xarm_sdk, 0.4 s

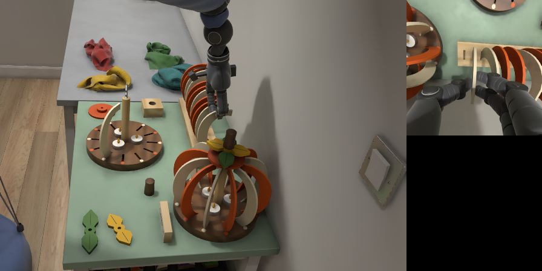R 911 -146 188, 18 10 -98, -2 100 9, 0, tips 0 -12 175, 15 10 177, -15 9 177. Base. Camera 580 -1170 830, 23 79 -57, 97 -19 13
arm.set_servo_cartesian([910.6, -146.2, 187.5, 174.5, 10.5, -180.0])
arm.set_gripper_position(0)
arm.move_thumb(0.0, -12.5, 175.3)
arm.move_index(15.2, 10.1, 177.1)
arm.move_middle(-15.2, 9.5, 177.4)
base.move(0.0, 0.0, 0.0)

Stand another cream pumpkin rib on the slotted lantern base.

arm.set_servo_cartesian([897.7, -149.6, 239.8, 174.5, 10.6, -180.0])
arm.set_gripper_position(2)
arm.move_thumb(0.0, 10.8, 162.9)
arm.move_index(15.2, -7.7, 169.2)
arm.move_middle(-15.2, -9.1, 168.8)
